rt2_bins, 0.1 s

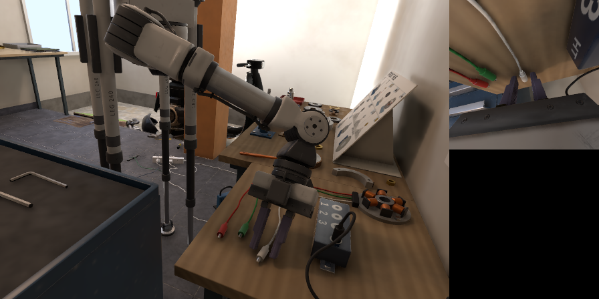R 841 -72 19, 24 -53 -81, 91 42 0, 27. Base. Camera 1088 -351 356, -74 53 -40, 56 83 7

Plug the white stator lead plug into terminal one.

0 128 128 127 128 128 128 193 128 128 128
